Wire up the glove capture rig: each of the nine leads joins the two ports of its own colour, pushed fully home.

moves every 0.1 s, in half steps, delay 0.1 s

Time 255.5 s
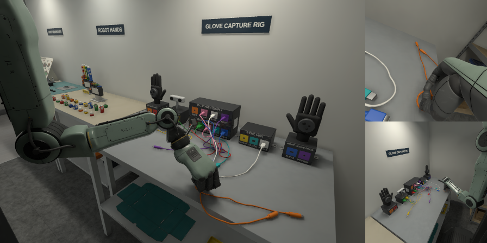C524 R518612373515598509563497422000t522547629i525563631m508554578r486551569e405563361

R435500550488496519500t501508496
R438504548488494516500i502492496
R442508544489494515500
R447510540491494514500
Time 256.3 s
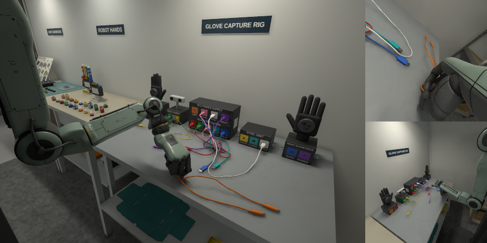C524 R494614389497600494569498428000t523547629i527564632m508554576r486552568e404563358

Rt500504498i500495497m500499501
Rm500499502r500500501
R500500500r500499502
Rm500500502
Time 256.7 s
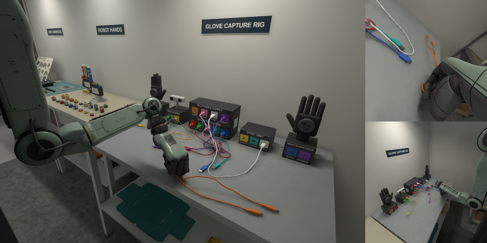C524 R493615389496600494570498428000t522546629i525564632m508553577r486552568e404563358

hold
R500498500t500500499i499500498m500499503r500499503
Rt500493500i498508499m500500507r500499506
Rt500488500i498514498m500500507r500497508
Rt500488501i498514500m500500503r500499507
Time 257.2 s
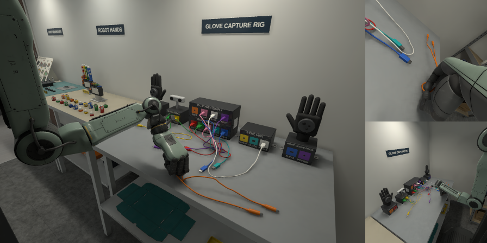C524 R493615389496600494570498428000t522545628i525566631m508553581r487550572e404563358

Ri499508500m500500503
Rt500497500m500500503
Rm500500505r500500501
hold
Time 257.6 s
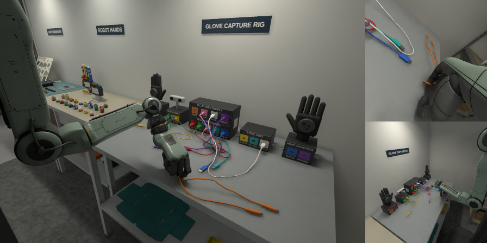C524 R493615389496600494570498428013t522534629i523579631m508553586r486549579e404563358

hold
R501496499
R504490499
R506482500501496499500
